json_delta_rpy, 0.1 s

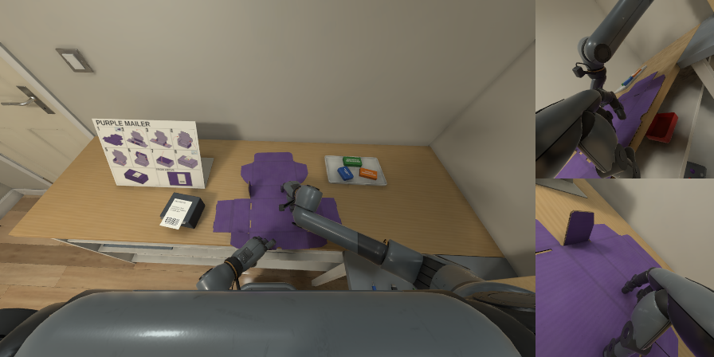R 498 -89 17, 1 1 -100, 97 24 1, 58, tips 16 -5 123, 28 96 125, 6 43 75, -13 40 67. L 283 13 20, 34 -31 -89, -64 62 -46, 28, tips 17 -15 108, 27 -77 109, 6 -44 75, -13 -41 67. Base. Head 0 55. Camera 118 0 711, 58 0 -82, 0 -100 0

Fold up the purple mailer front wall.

{"right": {"position": {"x": 0.0, "y": 0.0, "z": -0.5}, "grip": 0.45}, "left": {"position": {"x": 0.2, "y": -0.8, "z": -7.9}, "grip": 0.29}}
